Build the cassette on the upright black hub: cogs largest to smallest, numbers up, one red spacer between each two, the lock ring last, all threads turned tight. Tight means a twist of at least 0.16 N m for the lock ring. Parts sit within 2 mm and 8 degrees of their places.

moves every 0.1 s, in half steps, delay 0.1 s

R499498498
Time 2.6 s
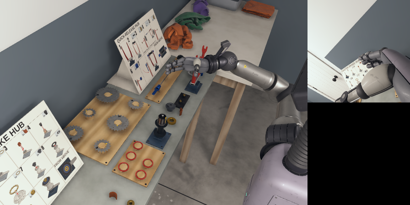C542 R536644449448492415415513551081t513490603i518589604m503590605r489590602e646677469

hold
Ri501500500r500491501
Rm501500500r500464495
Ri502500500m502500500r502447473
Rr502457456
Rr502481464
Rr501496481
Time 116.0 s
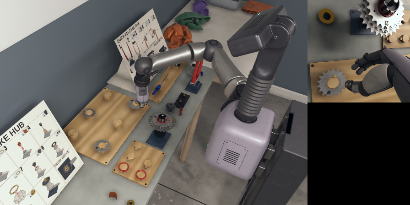C542 R507726505485574566516567428022t513522605i520556605m505557605r492534555e575664515

R491552511516502504500
R497536503
R500520500502500501500
hold
R499502498
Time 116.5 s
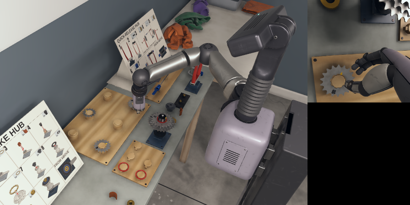C542 R505734507485569571514572432022t513522605i520556605m505557605r492534555e573667515

hold
hold
R501510496
R499522496
R499534498502500499500
R499538498504500501500
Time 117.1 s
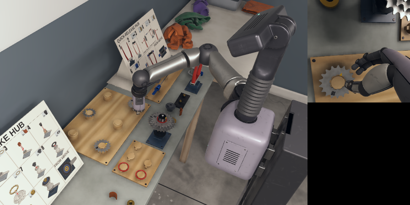C542 R505736507485569570514572432022t513522605i520556605m505557605r492534555e572669515

R500532500509500502500
R499524502514498504500
R498512509523500506500
R498506513527500506500e491506497
R498502513531500505500
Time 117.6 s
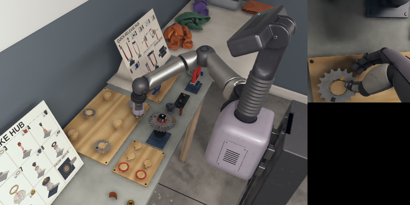C542 R505742508484562577513579439022t513522605i520556605m505557605r492534555e569670514

R497500509529500506500
R497498505520500504500
hold
hold
hold
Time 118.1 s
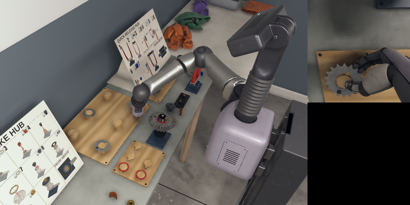C542 R504742511482549585510587452022t513522605i520556605m505557605r492534555e567670513

R503502495507500502500t500504500i500495500m500496500
R502506491515500502500t500505500m500495500
R503508489520500502500t500506500i500494500m500495500
R503508489520500504500t500505500i500494500m500495500
Rt500505500i500494500m500495500
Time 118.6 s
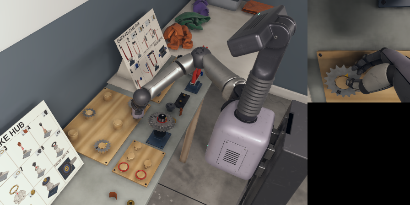C542 R504743510481540590509592461010t513528605i520550606m505551605r492534555e565671512

R501502496507500502500t500505500i500494500m500495500
Rt500505500i500494500m500495500
R499500498t500506500m500495500
Rt500506498i499496498m500498499
Rt502519491i497490495m500493495r500500498
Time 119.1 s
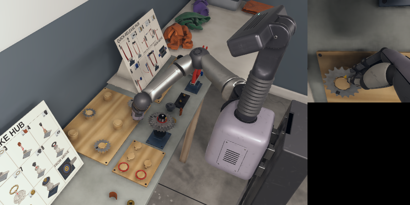C542 R505743509481537591508593463000t513532606i520544606m505545606r492534555e564671511

Rt504530483i496485492m499488492
Rt505531482i496484492m499487492r500500497
Rm498487492
Ri497483492m498486492r500500498
R499498498t505529483r500500498
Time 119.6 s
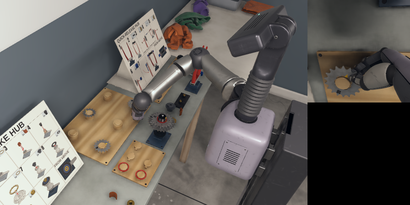C542 R505743509481537591508593464000t513535604i519544605m505544605r492534552e564671511

R499494498500498500500r500500498
R499488498502498501500
R499482498504500501500r500500498
R499472496506500500500
R499464496506500500500e502490501
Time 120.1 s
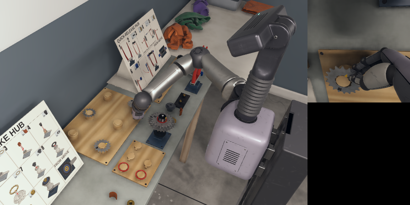C542 R504741509480536591508593465000t513535604i521543605m505544605r492534549e564670511

R501450496507500502500i495484492m498486491r500501499e504484501
R501440498507500502500e512480505
R501434498507500502500
R499436498
R499456498r500501499
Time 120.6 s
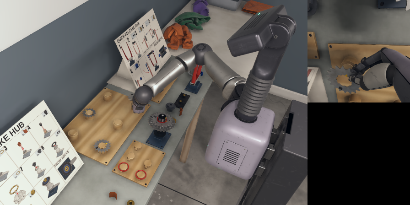C542 R504729509480531593507595469000t513535604i519543605m506544604r492535548e566665512

R499476498
hold
hold
hold
R501480498
R501460498
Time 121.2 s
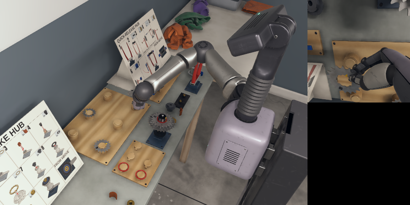C542 R504726509480531593507595470000t513535604i519543605m506544604r492536547e567663512

R501428498e515474502
R501406496e516464499
R501390496e518460499
R499388496e518456497
R501406498e513466496
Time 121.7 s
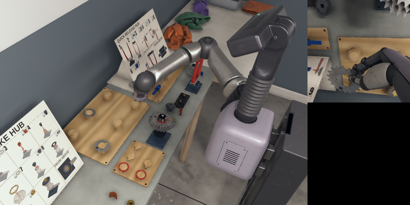C542 R504709509480531593507595470000t513535604i519543605m506544604r492536547e570656512

R499428498e510474497
R501458498
R499480498
hold
hold
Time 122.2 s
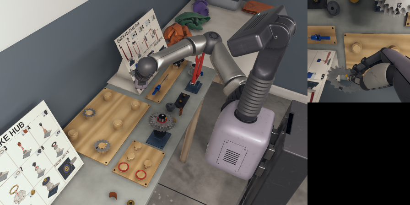C542 R504697509480531593507595469000t513535604i519543605m506544604r492536547e572653512

hold
hold
B498495506
B494488517
B489479530
B485470542
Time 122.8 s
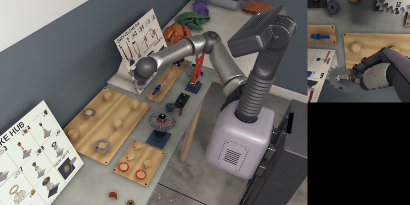C542 R503697508477531592508595470000t513535604i519543605m506544604r492536547e571652514

B482462553
B479456562
B477451569
B476446575
B475443579
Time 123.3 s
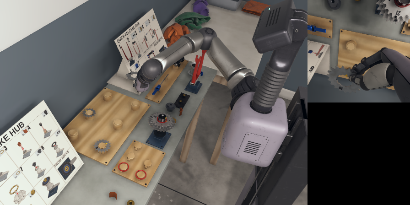C542 R502697503458531585514595472000t513535604i519543605m506544604r492536547e566653523

B475442581
B475443580
B475445577
B476448573
B478452567
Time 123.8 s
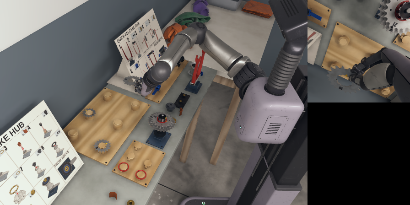C542 R502697495436531570521595477000t513535604i519543605m506544604r492536547e557653532

B481458558
Ri496484492m498485491 B484466548
B488474537
R500498494 B491483526
Ri495486493m500487492 B495492513
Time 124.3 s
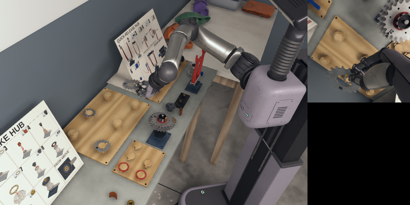C542 R503697491424531557525595481000t513535604i521543605m504544604r492536547e551652536

Ri495487494m500488493
hold
hold
Ri494489495m499486492
hold
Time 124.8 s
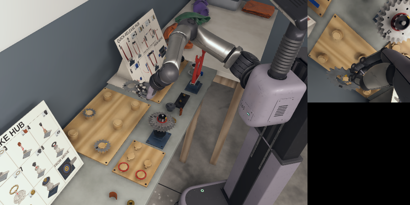C542 R503697490423531556525595482000t513535604i523542605m505544605r492536547e551652536

hold
Rt506529483i495486493m499486491
hold
hold
R519506486501504502500i496484492m500488493
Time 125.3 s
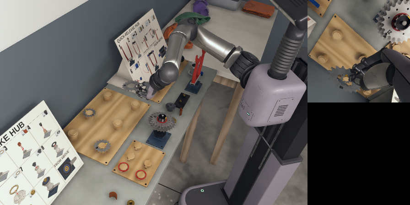C542 R503697490423531556525595482000t513535604i520543606m504543604r492536547e551652536

R539514469501508502500
R567524446503516503500
R587530430504522505500e479468417
R602534421506526505500e485448388
R607532418506530507500e496434370
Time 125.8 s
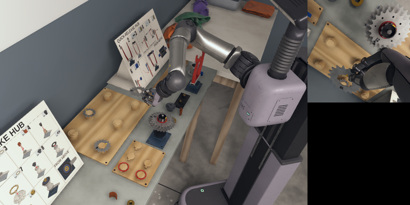C542 R514702481428529563521596481000t513535604i519543606m504543604r492536547e548648524

R605536420504530507500e501452364
R599540426504530507500t505529483m501489494e506470367
R570550448503524503500e506490394
R539556471502518501500
R514550490i496483491m503492496
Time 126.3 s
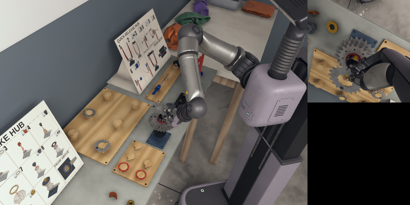C542 R534710466441523578513597481000t512535604i519543606m501543604r492536547e548642498

R504540499
R500522500
Rt505529484m501488494
hold
hold
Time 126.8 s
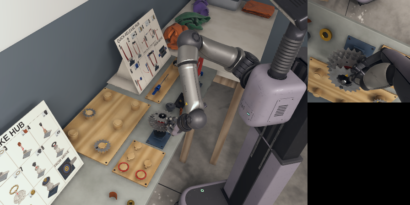C542 R535717466444523579513597481000t512535604i519543605m504544605r492536547e547644496

hold
hold
R502500499501498504500
R502502501500496508500
R502504501
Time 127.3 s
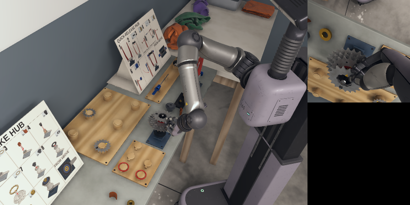C542 R535717466442522579511598481000t512535604i519543605m504544605r492536547e547644495

hold
R501502502498500499500
R500500500494500495500
R500500500489500493500
R500498500489500493500
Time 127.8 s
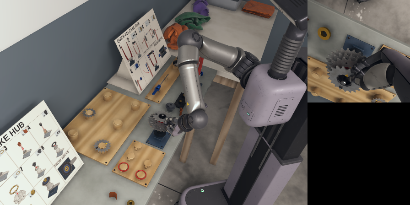C542 R535718466442524578512597478000t512535604i519543605m503544605r492536547e547644497

R502498499492500494500
R502498499
hold
hold
Rt503525487i497486493m501490494
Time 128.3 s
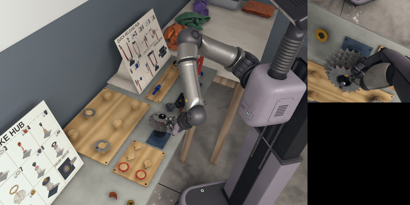C542 R535718466443529577514596475000t512535604i519543605m503544605r492536547e547644499

Rt501511496i499494498m501496498
Rt500499500i500501500m499500500
Rt500498500i501502500m497502500
Rt500498500i500503500m498503500
Rt500497500i500504500m499505500
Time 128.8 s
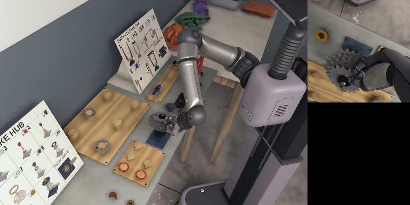C542 R535718466443529577514596475001t512532604i519545605m504545605r492536547e547644499

hold
Rm499505501
hold
Rm499505502
R500498500
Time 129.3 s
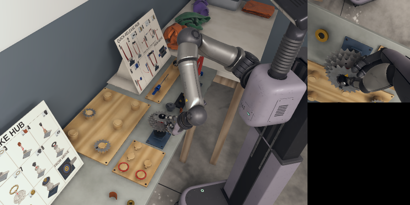C542 R535718466443529577514596475006t512529604i519548606m503547604r492536547e547644499

Rm500506502
R500498500
Rm500505501
hold
hold
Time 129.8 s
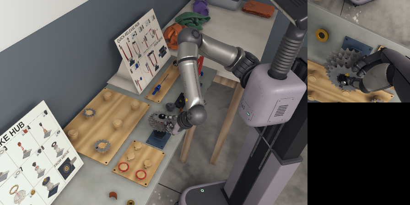C542 R535717466443529577514596475007t512529604i519549606m503549605r492536547e547643499

R502500499498500499500
R500498500487500491500
R500498500475500480500e495506558
R500498500465500473500
R502498499462500470500
R503498497462500470500
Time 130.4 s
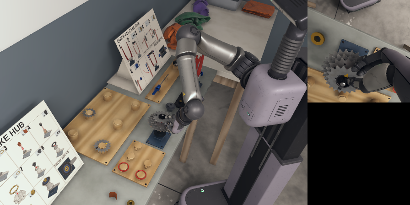C542 R535718466447546571524589461008t512529604i519549606m503550605r492536547e547644510

R506498492462500472500
R507498489462500472500m500501501e502528570
R508498491462500472500m500500501e504534568
R507500494462500472500m500499500
R505504496465500473500i500501500m501497500r500499502
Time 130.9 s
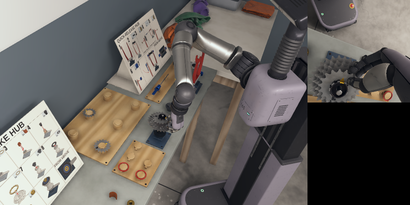C542 R536719464460574554542567438009t512529604i519549606m503552606r492536547e547650525

R503504495471500480500m501498499r500499504
R503504495481500487500m502499499r500499504
R507500489r500499505
R512494486497500497500r500499504
R516482478r500499504
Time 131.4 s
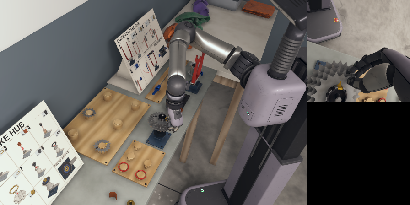C542 R537720463470586540549550429008t512529604i519550606m505550605r492534553e548653531

R518470478r500500502
R514474483
hold
hold
R501498498
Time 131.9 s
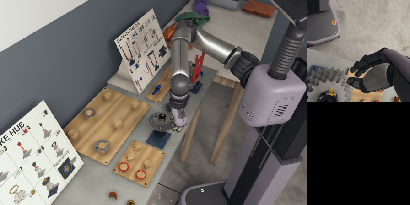C542 R540716460470587540549550428008t512529604i519550606m505550605r492534555e548651529

hold
R503496495t500496500i501504500m500504500
R503482489t500487500i501513500m500512500
R497470478t501480500i500517500m500519500
R480478454494504495500t500481500i500518500m500518500e488504466
R458500431489508491500t500488500
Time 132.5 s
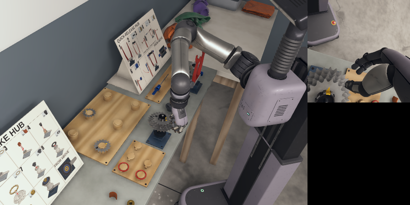C542 R539713458470587540549550428037t513515605i520564606m505565605r492534555e548650526

R442528417481512485500
R433548416474516485500
R431558418470518482500
R432562420468520483500
R433564422465520481500e484576455
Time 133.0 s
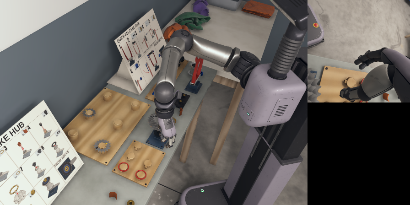C542 R527720440484595528546532417053t512506605i520572606m505572605r492534555e542660515

R433564422466520483500e487586450
R434566426466518485500
R440568432471516488500
R458564450477512492500
R473556466484510494500
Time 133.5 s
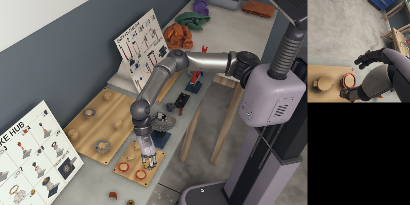C542 R513734424499600506536506407053t512506605i520572606m505572605r492534555e541677503

R486542481
R493530490
R499518496
hold
hold
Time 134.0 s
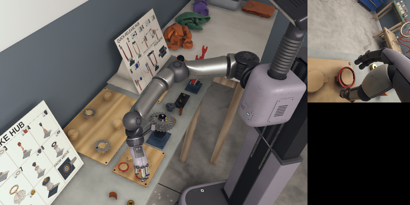C542 R510742421501600501533500406053t512506605i520572606m505572605r492534555e542682500

hold
R502506501
R502512501
R504516501
R504514499
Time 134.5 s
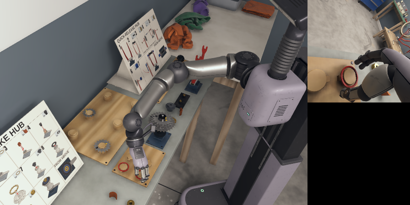C542 R510744421500600501533500406053t512506605i520572606m505572605r492534555e542683500

hold
R502504499
R502502499
hold
hold
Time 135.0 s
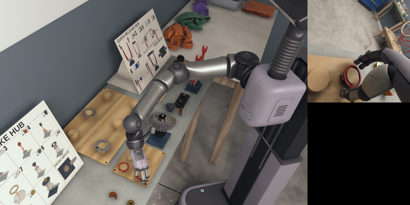C542 R511746421500600501533500406053t512506605i520572606m505572605r492534555e542683500

hold
Rt500504500i500497500m500496500
Rt500506500i500493500m500493500
Rt500504500i500499500m500498500
Ri500498500m500498500
Rt500504500i500495500m500495500
Ri500495500m500495500
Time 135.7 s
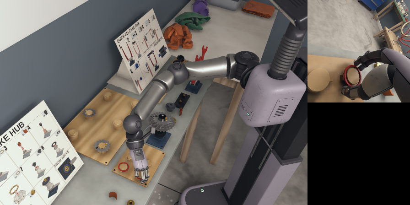C542 R511746421500600501533500406043t512511605i520567606m505567605r492534555e542683500

Rt500504500i500495500m500496500
Rt500502500i500498500m501500500
Rt501506499i499497499m500498499r500500499
Rt501511498i499495499m500496499r500500497
Rt501511498
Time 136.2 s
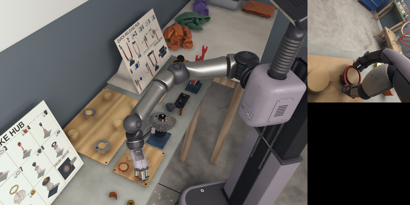C542 R511746421500600501533500406037t513514605i520564605m505564605r492534554e542683500

Rt501512498i500493499m500494499
Rr500500498
Rt500511498r500500498
Rr500500498
hold
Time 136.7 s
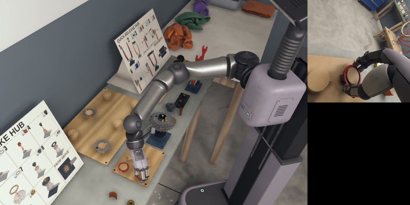C542 R511746421500600501533500406036t512515604i521563605m505563605r492534551e542683500

R502494499i499493499r500500498
R504478505
R506456513
R514428531t501511499r500501499
R521410550e495454575
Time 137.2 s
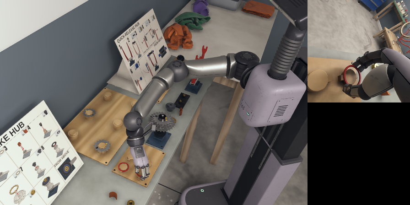C542 R511740423500600501533501406036t512514604i520563605m505563605r492534549e541679503

R528400567498500501500
R532400578t501511498i499494499r499501499
R534400584t501510498i499495499m500496499
R534402586t501509498
R536412592t501508499r500501499
